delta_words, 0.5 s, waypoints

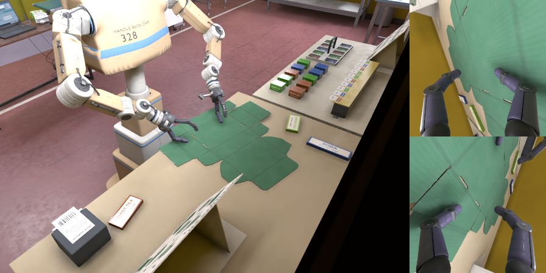R -68 784 956, 82 57 0, 57 -82 0, 63, tips 0 -39 146, 0 40 147. L 81 783 1083, 25 57 -78, -17 82 54, 64, tips 0 40 145, 0 -41 147. Base. Camera 831, 0 64 77, 100 1 0

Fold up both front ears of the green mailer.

R left 51 down 5 near 9 ccw 1 open 17t500483499i500500500 L left 76 down 5 away 14 cw 4 open 15t500515500i500500500 B500501500
